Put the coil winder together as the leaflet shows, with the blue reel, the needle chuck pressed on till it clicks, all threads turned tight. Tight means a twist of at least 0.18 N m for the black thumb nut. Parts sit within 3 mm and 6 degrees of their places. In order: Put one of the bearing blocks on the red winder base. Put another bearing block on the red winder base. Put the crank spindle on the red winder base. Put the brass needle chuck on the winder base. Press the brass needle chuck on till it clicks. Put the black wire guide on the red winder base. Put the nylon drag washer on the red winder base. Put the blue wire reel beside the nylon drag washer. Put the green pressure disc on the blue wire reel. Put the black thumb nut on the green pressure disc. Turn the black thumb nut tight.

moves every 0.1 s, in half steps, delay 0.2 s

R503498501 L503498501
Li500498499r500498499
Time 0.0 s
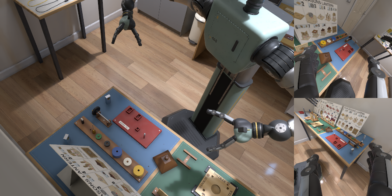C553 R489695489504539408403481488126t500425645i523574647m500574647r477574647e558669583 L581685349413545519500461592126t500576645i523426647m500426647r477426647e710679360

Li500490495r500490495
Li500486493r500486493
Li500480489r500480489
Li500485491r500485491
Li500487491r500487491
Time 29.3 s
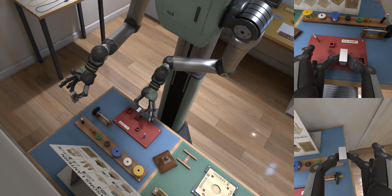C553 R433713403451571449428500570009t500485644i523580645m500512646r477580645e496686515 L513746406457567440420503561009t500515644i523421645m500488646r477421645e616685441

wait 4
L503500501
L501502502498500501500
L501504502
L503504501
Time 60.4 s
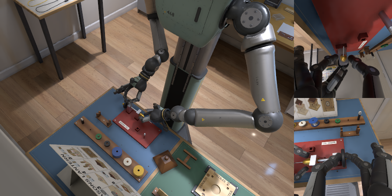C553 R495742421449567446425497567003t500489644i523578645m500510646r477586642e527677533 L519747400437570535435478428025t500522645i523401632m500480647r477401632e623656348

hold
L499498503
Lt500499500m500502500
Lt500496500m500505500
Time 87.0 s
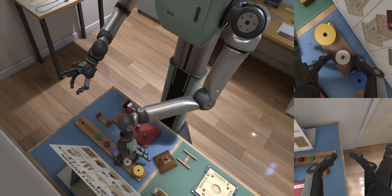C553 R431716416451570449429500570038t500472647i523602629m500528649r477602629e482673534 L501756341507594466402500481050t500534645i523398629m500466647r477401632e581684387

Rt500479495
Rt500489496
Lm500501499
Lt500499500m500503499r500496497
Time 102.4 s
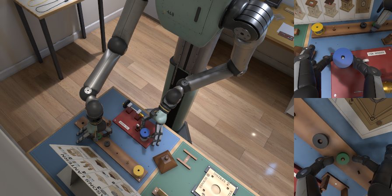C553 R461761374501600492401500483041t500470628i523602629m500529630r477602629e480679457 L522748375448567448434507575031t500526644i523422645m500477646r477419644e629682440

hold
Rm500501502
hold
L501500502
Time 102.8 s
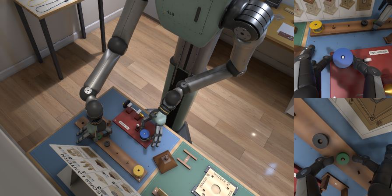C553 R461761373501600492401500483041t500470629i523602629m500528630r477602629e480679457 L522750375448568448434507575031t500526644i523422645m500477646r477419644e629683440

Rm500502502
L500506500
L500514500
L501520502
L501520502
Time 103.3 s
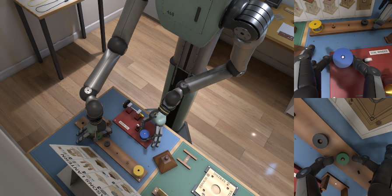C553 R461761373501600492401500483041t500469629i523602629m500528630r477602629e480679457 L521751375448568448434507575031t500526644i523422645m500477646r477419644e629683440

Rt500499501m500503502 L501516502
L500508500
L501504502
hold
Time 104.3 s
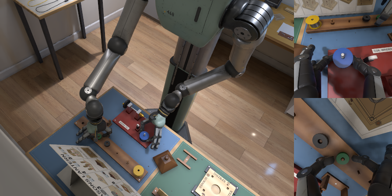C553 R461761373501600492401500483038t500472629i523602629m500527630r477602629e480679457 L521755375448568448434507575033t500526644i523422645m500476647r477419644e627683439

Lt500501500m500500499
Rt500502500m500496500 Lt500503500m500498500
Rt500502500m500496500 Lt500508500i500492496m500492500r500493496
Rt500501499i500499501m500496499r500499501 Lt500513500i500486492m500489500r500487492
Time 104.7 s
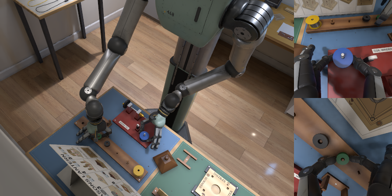C553 R461761373501600492401500483029t500475629i523602629m500522630r477602629e480679457 L521755375448568448434507575036t500527644i523422645m500474646r477419644e627683439

Rt500507497i500496504m500487494r500496504 Lt500513500i500483490r500487492
Rt500512494i500494505m500479488r500494505 Lt500506500i500487491r500488491
Rt500514493i500494505m500477487r500494505 Li500488491r500489492
Rt500516493i500494505m500476487r500494505 L501498502r500492493
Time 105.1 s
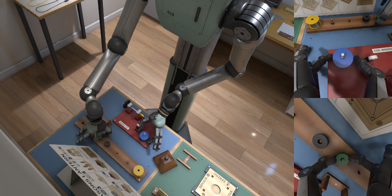C553 R461761373501600492401500483025t500476628i523600632m500519629r477600632e480679457 L522755375448568448434507575057t500538644i523406636m500464646r477406636e628683439

R502498504i500494505r500494505 L505492504i500494495
R502496504i500493505m500476486r500493505 L507486508t500501501r500497498
R501492502 L514476513
R503486501 L519464515e526488506
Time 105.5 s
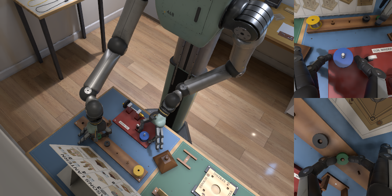C553 R461761374501600492401500483025t500477628i523594637m500520630r477594637e480679457 L522754375448568448434507575058t500539644i523399630m500463646r477399630e628683439

R503478501i500496503r500496503 L525456504501498502500t500499500
R503472501i500495503r500495503 L528452485503496501500t500499500
R505468502 L531450456503494501500
R511468503i500499500m500475485r500499500 L532448430503490501500
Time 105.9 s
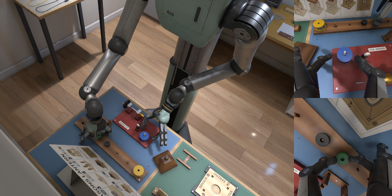C553 R461757374501600492401500483025t500477628i523587641m500520630r477587641e482679457 L527745376448568448433506574058t500539645i523398629m500463646r477397629e635680441

R529470503500504500500i500499500r500499500 L535448410503488501500
R552474503500510500500i500498501r500498501 L534448399503488501500
R581478506502514499500i500496502r500496502 L535448397503488501500e510510444
R598482508503516501500 L535448401503488501500e508510443
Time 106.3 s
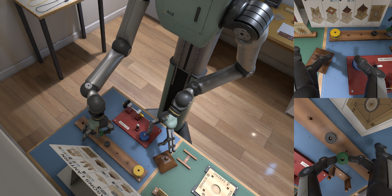C553 R466751374501600492401500485025t500477628i523585642m500519630r477585642e485681458 L533735360451569446428504570058t500539645i523398629m500463646r477397629e638680437

R609482507500518500500 L535448401503486501500e502508444
R612484509500520500500i500497501r500497501 L535448401503486501500
R612484509502520499500 L531452410503488501500
R610486510502518499500 L526460422503490501500
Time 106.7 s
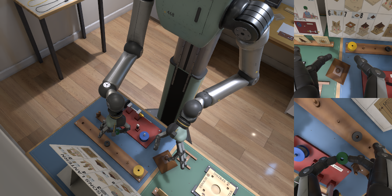C553 R488747375500600492400500498024t500477629i523581644m500519630r477581644e500686461 L541724338456570443422502562058t500539645i523398629m500463646r477397629e639682425

R603488510500516500500i500498501r500498501 L519472447503494501500
R596492509499516498500 L511482466502496499500
R573496508499512498500 L505490488500498500500
R550502509500508500500
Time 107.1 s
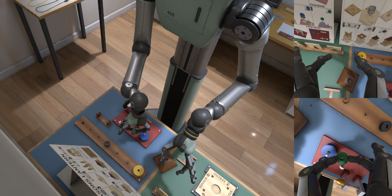C553 R511745377499600493401500512024t500477629i523578645m500519630r477578645e510688466 L546717322460571442418500557058t500539645i523398629m500463646r477397629e636684417

R526506506500504500500
R509506504
R502502504499500498500
hold
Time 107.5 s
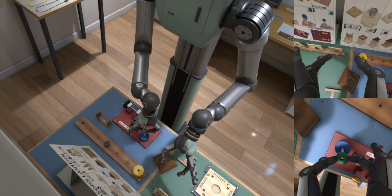C553 R521746378499600493402500517024t500477629i523577645m500519630r477577645e512688468 L547716321460571442418500557058t500539645i523398629m500463646r477397629e635684417

R499498503 L499498503
hold
hold
hold
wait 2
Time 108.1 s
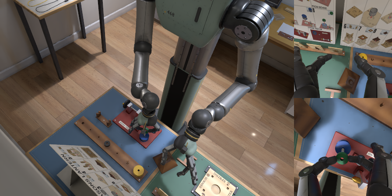C553 R521746378500600493402501517024t500477629i523577645m500519630r477577645e512688468 L546716321460571442418500557058t500539645i523398629m500463646r477397629e635684417

hold
R497500504
L497496504
hold
L499498503
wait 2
R499498498499500494500
R498500496497500490500
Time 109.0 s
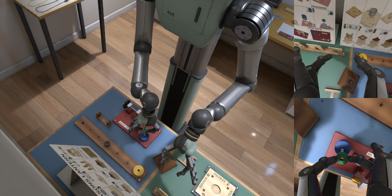C553 R520746378500600493402501517024t500477629i523577645m500519630r477577645e512688468 L546716321460571442418500557058t500539645i523398629m500463646r477397629e635684417

R497500499496500493500
hold
Rt500516490m500477486
hold
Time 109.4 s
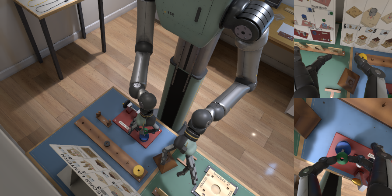C553 R520746377504600491402506517024t500477629i523577645m500519630r477577645e513688468 L546716321460571442418500557058t500539645i523398629m500463646r477397629e635684417

hold
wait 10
R501498502499506498500
R502498504500514496500
R503498505499522494500
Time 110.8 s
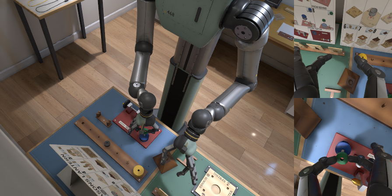C553 R520746377504600491402506517024t500477629i523577645m500519630r477577645e513688469 L546716321460571442418500557058t500539645i523398629m500463646r477397629e635684417

R503496505497530495500
R502496508497534495500
R502496508496532493500
R501496506497524495500
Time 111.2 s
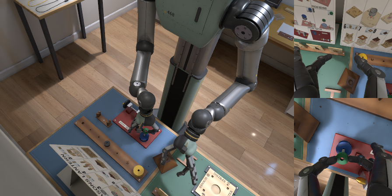C553 R521746377506599489406510533024t500477629i523577645m500519630r477577645e515689471 L546716321460571442418500557058t500539645i523398629m500463646r477397629e635684417

R502498504498516496500
R501500502499508498500
R499498503
hold
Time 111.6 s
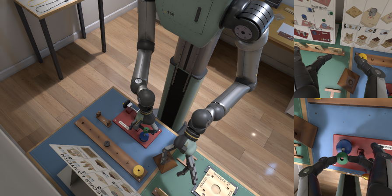C553 R521745378508599486414514550024t500477629i523577645m500519630r477577645e516689474 L546716321460571442418500557058t500539645i523398629m500463646r477397629e635684417

hold
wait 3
R496502497
R493504492497502499500
R492506490
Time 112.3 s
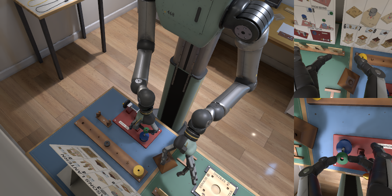C553 R521745378508599486415514550024t500477629i523577645m500519630r477577645e516689474 L546716321460571442418500557058t500539645i523398629m500463646r477397629e635684417

R493508492499500498500
R496510493
R497514499
R499520503
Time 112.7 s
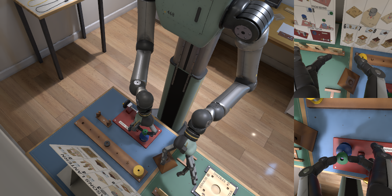C553 R520747376509598485415515551024t500477629i523577645m500519630r477577645e515689473 L546716321460571442418500557058t500539645i523398629m500463646r477397629e635684417

R499524503497500499500
R499522503
R499514503
hold
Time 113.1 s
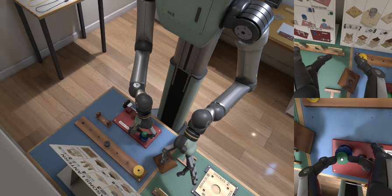C553 R520752375509598485415516551024t500477629i523577645m500519630r477577645e512689472 L546716321460571442418500557058t500539645i523398629m500463646r477397629e635684417

hold
hold
hold
R498504501
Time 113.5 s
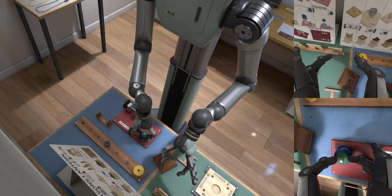C553 R520753375509598484415516551024t500477629i523577645m500519630r477577645e512689472 L546716321460571442418500557058t500539645i523398629m500463646r477397629e635684417

R501504502
R505504504
R504504503
hold
R499498503
R496498505
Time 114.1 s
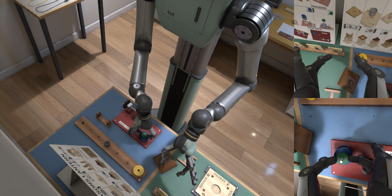C553 R520753375509598484415516551024t500477629i523577645m500519630r477577645e512689473 L546716321460571442418500557058t500539645i523398629m500463646r477397629e635684416

R496498502
R501498497
R501498502
R501498506
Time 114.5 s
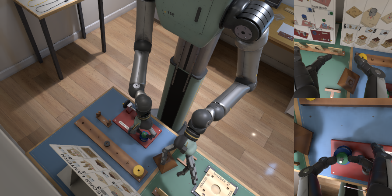C553 R520753375509598484415516551024t500477629i523577645m500519630r477577645e512689473 L546716321460571442418500557058t500539645i523398629m500463646r477397629e635684417

R500498504
R500500500
hold
hold
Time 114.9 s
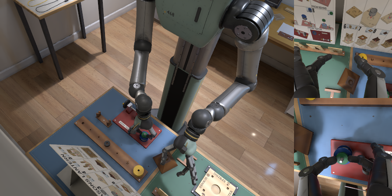C553 R520753375509598484415516551024t500477629i523577645m500519630r477577645e512689473 L546716321460571442418500557058t500539645i523398629m500463646r477397629e635684417

R499500503
hold
hold
Rt500516489m500477487
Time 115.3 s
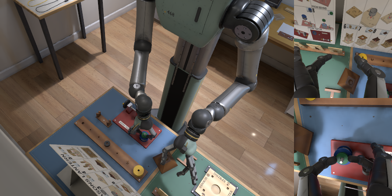C553 R520753375509598484415516551024t500477629i523577645m500519630r477577645e512689473 L546716321460571442418500557058t500539645i523398629m500463646r477397629e635684417

Le515494482
Le533486461
Le543478449
Le541476446
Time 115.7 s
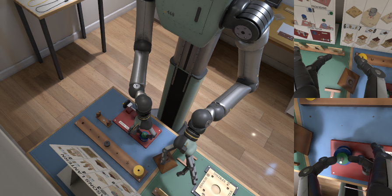C553 R520753375509598484415516551024t500477629i523577645m500519630r477577645e512689473 L546716321460571442418500557058t500539645i523398629m500463646r477397629e637684415

Re493500495 Le538474445
R499500503500500500500 Le536472444
Le531468444
Rt500511494m500484492 L496498505t500497500m500502501e522472449
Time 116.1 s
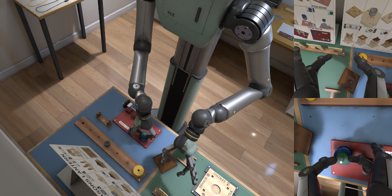C553 R520753375509598484415516551024t500477629i523577645m500519630r477577645e511689472 L546716321460571442418500557058t500539645i523398629m500463646r477397629e646678404

Rt500503499m500496499 L488504511503502496500t500495500m500505501e502490467
Rt500499500m500500501 L474510519504506491500m500505500
Rm500501500 L452516529508510486500t500495500m500505500
Rt500499499m500502500 L431524540512512480500t500495500m500505500
